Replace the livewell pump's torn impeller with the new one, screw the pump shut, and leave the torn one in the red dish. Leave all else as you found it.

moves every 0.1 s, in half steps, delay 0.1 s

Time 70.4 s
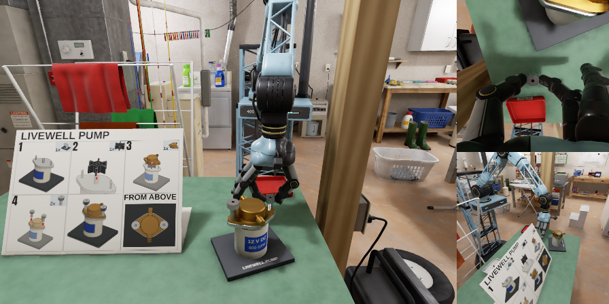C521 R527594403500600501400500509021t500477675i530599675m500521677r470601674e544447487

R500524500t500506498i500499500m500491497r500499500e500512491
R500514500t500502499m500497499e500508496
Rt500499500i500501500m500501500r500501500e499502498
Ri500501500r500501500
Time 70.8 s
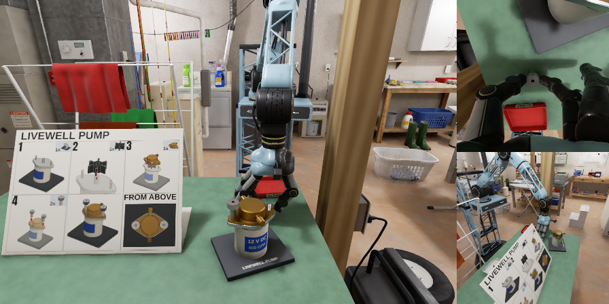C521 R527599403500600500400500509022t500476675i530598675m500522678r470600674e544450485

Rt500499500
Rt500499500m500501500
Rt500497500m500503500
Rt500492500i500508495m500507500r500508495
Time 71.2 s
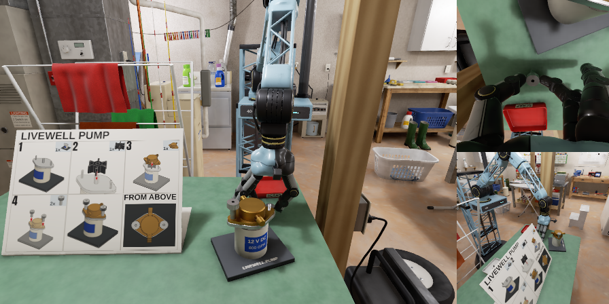C521 R527599403500600500400500509025t500475676i530599675m500523678r470601674e544450485

Rt500494500i500514491r500516490
Ri500519487r500517488
Ri500516489r500514489
Rt500499500i500512491r500509492
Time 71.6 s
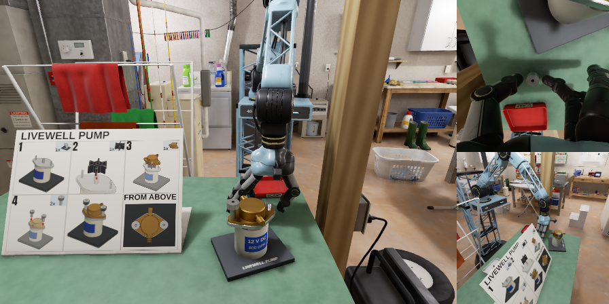C521 R527599403500600500400500509038t500469676i530615665m500529678r470616664e544450485

Rr500506495
Ri500503497r500504497
hold
hold
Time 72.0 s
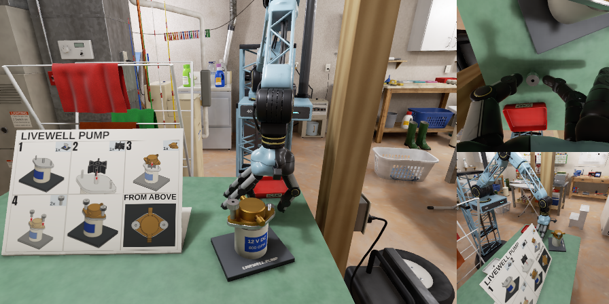C521 R527599403500600500400500509039t500468676i530623659m500530678r470625657e544450485

R500478500i500504496
R500452500
R500424500
R500408500
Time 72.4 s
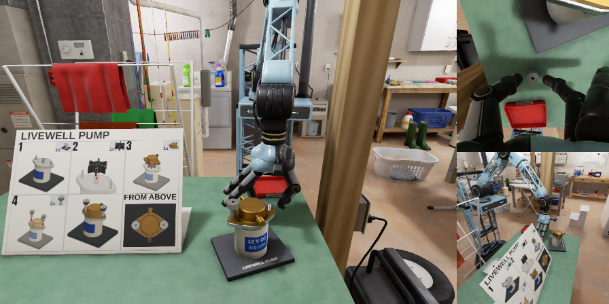C521 R527595403500600500400500509039t500468676i530622660m500530678r470625657e544447487

R496394497500498500500
R491390491
R477402472503496501500
R463426450
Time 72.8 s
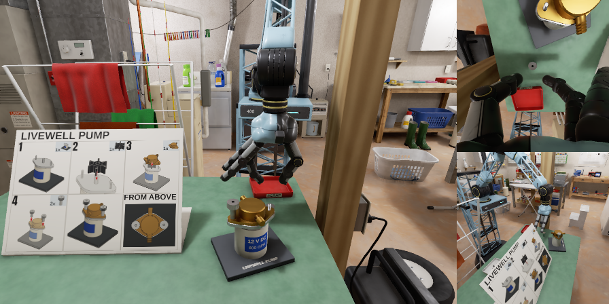C521 R526572401500600499400500508039t500468676i530622660m500530678r470624657e544437496

R447458426502498499500
R436482414500498500500
R431496406500496500500
R430502404
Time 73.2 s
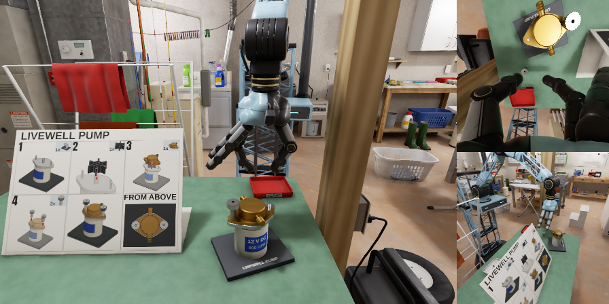C521 R515563386500600500400500506039t500468676i530622660m500530678r470624657e538447487

R432502407
R438504418
R456514442498498501500
R477524467
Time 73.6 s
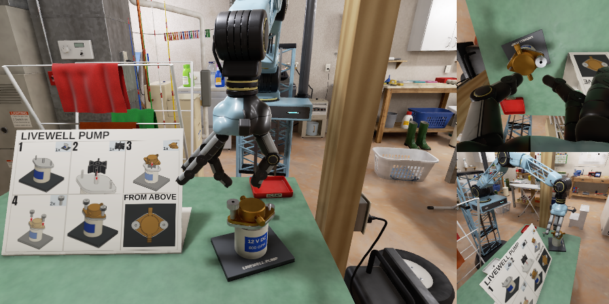C521 R504563370500600501400500505039t500468676i530622659m500530678r470624657e532461478

R491520489
hold
R500500500
hold
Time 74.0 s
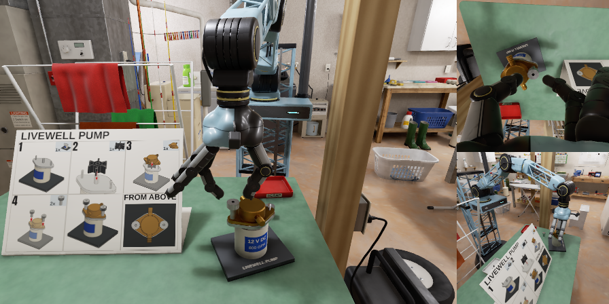C521 R501567366500600500400500504039t500468676i530622659m500530678r470624657e530467474

hold
hold
R498510501t500503500i500503497m500497500
R500522500t500503499i500502498m500495499
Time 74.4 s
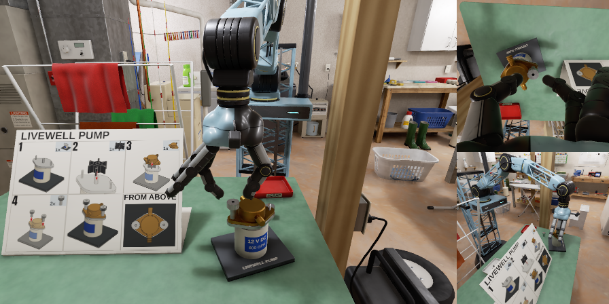C521 R501567366500600500400500504039t500468676i530622659m500530678r470624657e530467474

R500528500t500501500i500503497m500499500
R500524500499500498500t500501500m500499500
R500514500t500506499i500501499m500491498r500498502
Rt500500501i500504497m500500501r500500499
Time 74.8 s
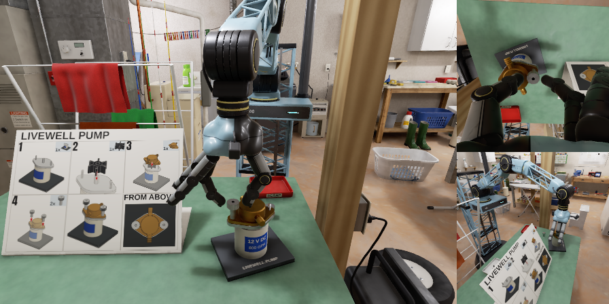C521 R501572366500600500400500504031t500471675i530621661m500525677r470624658e529469473

R500500500t500502500m500497500r500500499
Rt500500501m500503501
Rt500504500
Rt500504500
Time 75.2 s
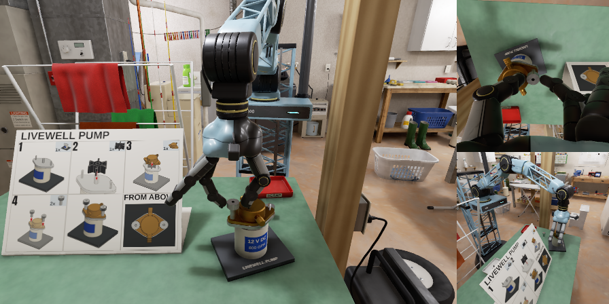C521 R501572366500600500400500504029t500472676i530624657m500524678r470619662e529469473

Rt500505500
Rt500505500
Rt500501499i500499501m500497499
Rt500505498i500495504m500490497r500503498
Rt500510496i500493506m500482494r500499501
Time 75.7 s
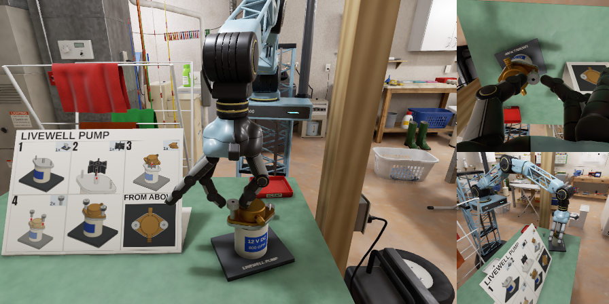C521 R501572366500600500400500504025t500476676i530624657m500525678r470619662e529469473

Rt500513495i500492506m500481493r500495504
Ri500492506r500492506
R500500500500494500500t500514495i500492506m500482493r500492506
R500500500500464500500i500492505r500493505
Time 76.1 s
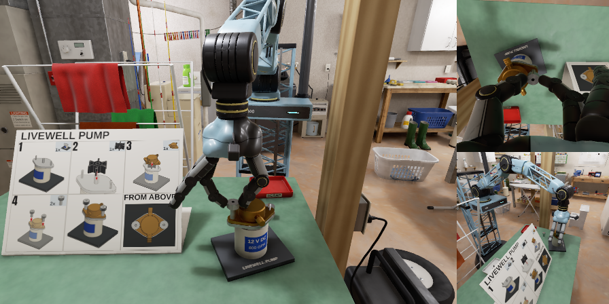C521 R501572366500600500400500504020t500477675i530614665m500521677r470614666e529469473

R500498500500430500500i500492505r500493504
R500498500500410500500i500492505
R498500501500408500500i500492505r500496502
R498500501500408500500i500492505r500494503
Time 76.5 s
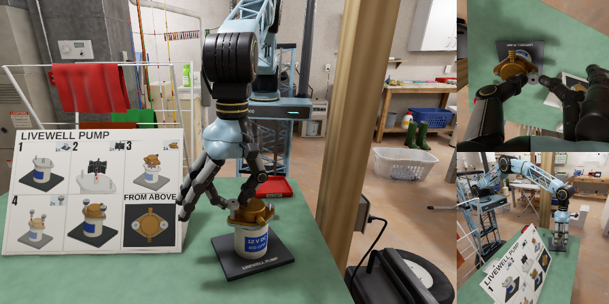C521 R501572366501600500410501456020t500478675i530605671m500521677r470606671e525469474

R498500501500408500500i500494503r500493504
R500500500500408500500
R500500500498408501500r500495502
R500500500498408501500i500498501
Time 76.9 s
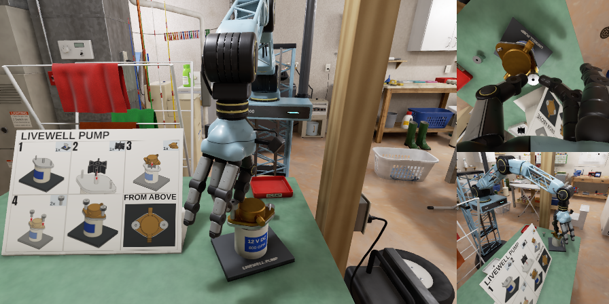C521 R501572366500600501449501414020t500478675i530598675m500521677r470600674e522469475

R500498500500408500500
R499500498500408500500i500497501m500481493r500498501
R500500500500408500500e471506505
R500500500500408500500
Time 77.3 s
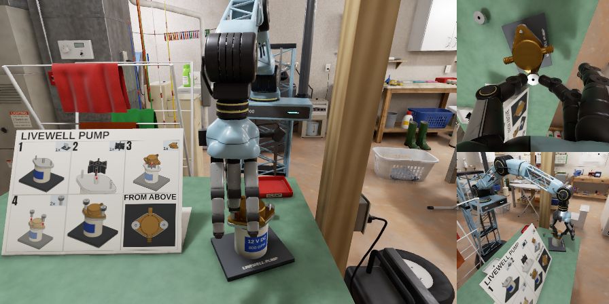C521 R501572366500600500512500401020t500478675i530595676m500521677r470596676e517469476

R500500500500406500500
R500500500500406500500
R500500500500408500500
R500500500500408500500
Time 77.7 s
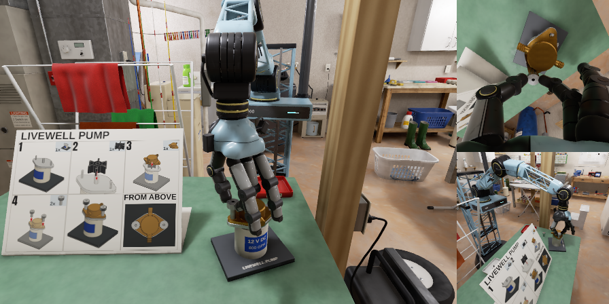C521 R501572366500600500571500430020t500478675i530594677m500521677r470595676e511471477

R500500500500408500500
R500500500500408500500
R500500500500408500500
R501500502498408501500
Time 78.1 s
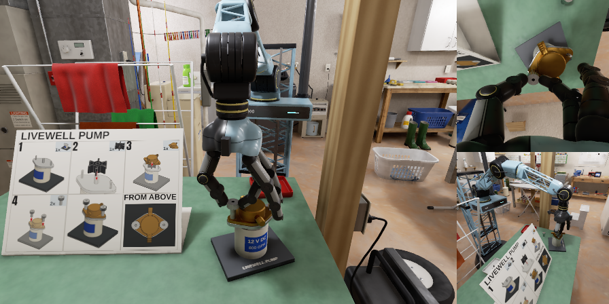C521 R501572366500600500600500496020t500478675i530594677m500521677r470595676e506473477

R501500502498408501500
R501500502500408500500
R500500500500408500500
R498500501500410500500t500511496m500484494
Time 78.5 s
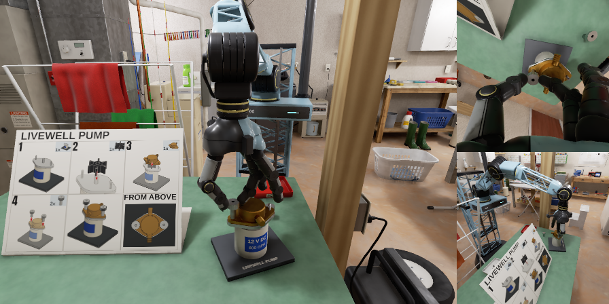C521 R501572366500600500586500551020t500478675i530594677m500521677r470595676e503474478

R499500503500432500500t500504499m500493498
R499502503500464500500t500499500m500500501e485508502
R499500503500486500500m500501500
hold
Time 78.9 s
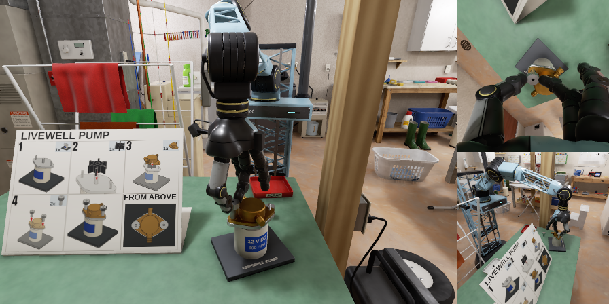C521 R501572366500600500552500586023t500476676i530594677m500522677r470595676e499476479

Rt500500499m500501499
R500500500t500498500m500502500
R500500500500504500500m500502500
R500500500500530500500
